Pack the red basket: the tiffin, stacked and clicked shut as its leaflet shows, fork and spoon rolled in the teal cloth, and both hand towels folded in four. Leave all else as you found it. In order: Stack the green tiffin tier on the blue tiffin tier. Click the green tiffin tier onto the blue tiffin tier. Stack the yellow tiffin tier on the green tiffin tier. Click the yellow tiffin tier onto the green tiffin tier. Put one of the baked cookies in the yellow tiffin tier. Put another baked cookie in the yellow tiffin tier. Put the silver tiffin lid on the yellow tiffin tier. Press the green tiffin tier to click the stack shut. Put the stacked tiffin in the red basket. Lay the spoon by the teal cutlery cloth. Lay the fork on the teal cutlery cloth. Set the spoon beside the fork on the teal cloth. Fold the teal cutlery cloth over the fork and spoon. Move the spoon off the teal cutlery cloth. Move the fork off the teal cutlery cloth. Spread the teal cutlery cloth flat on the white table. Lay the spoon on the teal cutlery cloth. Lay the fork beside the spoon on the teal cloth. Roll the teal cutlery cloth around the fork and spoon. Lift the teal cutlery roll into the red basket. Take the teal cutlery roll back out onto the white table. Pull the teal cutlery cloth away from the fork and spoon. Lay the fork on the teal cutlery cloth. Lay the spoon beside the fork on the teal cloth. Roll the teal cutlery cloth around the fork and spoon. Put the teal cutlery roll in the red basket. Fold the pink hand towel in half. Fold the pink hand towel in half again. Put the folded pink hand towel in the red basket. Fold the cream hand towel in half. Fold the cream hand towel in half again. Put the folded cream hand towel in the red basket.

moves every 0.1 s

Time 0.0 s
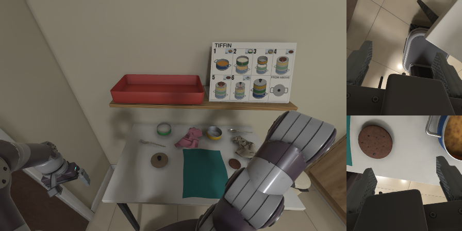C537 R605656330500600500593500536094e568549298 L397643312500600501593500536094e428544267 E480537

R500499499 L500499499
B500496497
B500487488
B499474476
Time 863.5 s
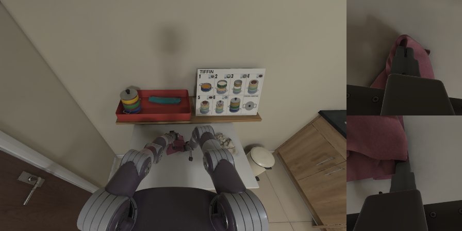C548 R527750379487594532597505524000e538631337 L504737408521575562597478494002e476649321 E500548

L480498509504499501500
L480502509502499502500
L480506507501499502500e492509503
L483507505501499502500
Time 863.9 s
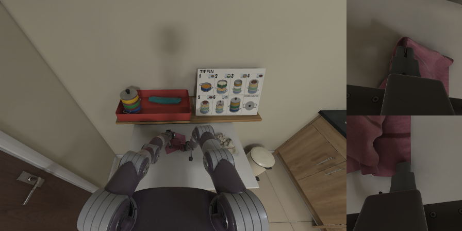C548 R527750379487594532597505524000e539630337 L496738412518574565598481495002e472651322 E500548

L488506503
R500500498e500502498 L493503502e498503503
L497500500e499499503
Le500499502
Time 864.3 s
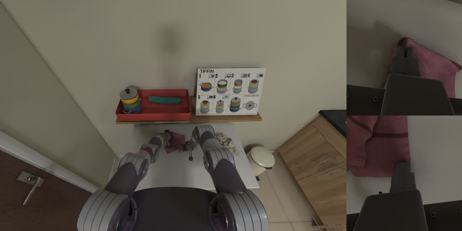C548 R527749379487594532597505524000e539630336 L494740413517574565598482496002e471653323 E500548

R500501498
Le500501500
Le500499501
hold
hold
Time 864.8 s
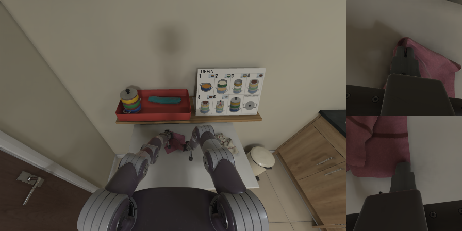C548 R527750379487594532597505524000e539630337 L494739413517574565598482495002e471654322 E500548

L500498498500500500510
L501497498500500500522
L500494496499500500500
L498490492497499500500
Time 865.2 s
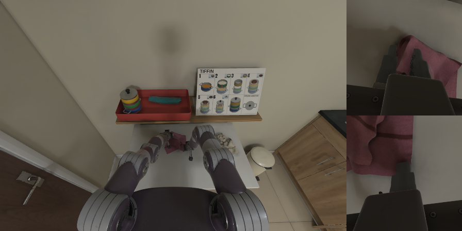C548 R528750379487594532597505524000e539630337 L494738412517575564598482496024e471652323 E500548

L494482482493497500500
L491477471491496499500
Re500503500 L491480466490495500500e502447507
L493489465489495502500
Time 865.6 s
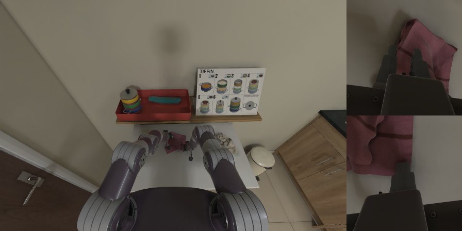C548 R528750379487594532597505524000e539630337 L491731401513582556598481504024e472633325 E500548

L496497467488495504500
L497501469488495507500
L498504471488495507500
L497505473489496507500
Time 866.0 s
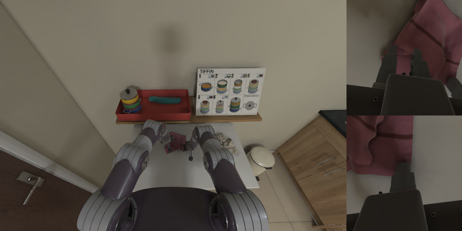C548 R527750379487594532597505524000e539630337 L491732389503591542599491513024e478619334 E500548

L498505475491496506500
L499506476491495505500
L500508478491494505500
L502513479491491503500
